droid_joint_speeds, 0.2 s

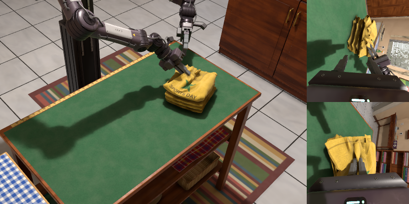R joints 54 10 -109 77 5 -42 0, 511 124 93, 65 42 -63, 59 24 77, 5. L joints -19 11 30 89 -74 -6 -97, 397 237 103, 59 -66 -47, 31 -35 88, 61. Torso joints 884. Base. Camera 1280 -913 1121, -49 53 -69, 70 72 6

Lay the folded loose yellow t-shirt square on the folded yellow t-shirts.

[0.00, 0.00, 0.02, 0.02, -0.05, -0.03, 0.00, 1.00, 0.00, 0.00, 0.00, 0.00, 0.00, 0.00, 0.00, 0.44, 0.000, 0.000, 0.000, 0.00]
